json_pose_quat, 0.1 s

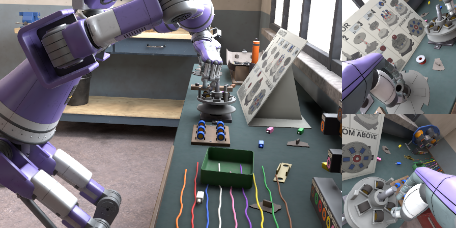R 473 11 110, -12 -7 -99, 48 -88 0, 10, tips 15 29 125, 16 64 125, 6 44 75, -10 40 66. L 473 308 113, 0 0 -100, -87 50 0, 16, tips 15 -30 124, 24 -61 125, 6 -61 125, -10 -43 56. Base. Camera 448 -1292 400, -7 96 -29, 100 7 2
{"right": {"position": [0.473, 0.011, 0.110], "rotation": [0.016, 0.966, 0.248, -0.068], "gripper": 0.010, "thumb": [0.015, 0.029, 0.125], "index": [0.016, 0.064, 0.125], "middle": [0.006, 0.044, 0.075], "ring": [-0.010, 0.040, 0.066]}, "left": {"position": [0.473, 0.308, 0.113], "rotation": [0.000, 0.500, -0.866, -0.001], "gripper": 0.016, "thumb": [0.015, -0.030, 0.124], "index": [0.024, -0.061, 0.125], "middle": [0.006, -0.061, 0.125], "ring": [-0.010, -0.043, 0.056]}, "base": [0.000, 0.000, 0.000]}

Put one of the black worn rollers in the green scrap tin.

{"right": {"position": [0.473, 0.011, 0.096], "rotation": [0.017, 0.966, 0.249, -0.068], "thumb": [0.015, 0.030, 0.124], "index": [0.015, 0.064, 0.125], "middle": [0.006, 0.043, 0.074], "ring": [-0.010, 0.040, 0.067]}, "left": {"position": [0.473, 0.307, 0.114], "gripper": 0.001, "thumb": [0.016, -0.049, 0.118], "index": [0.022, -0.052, 0.122], "middle": [0.006, -0.051, 0.121], "ring": [-0.010, -0.043, 0.055]}}
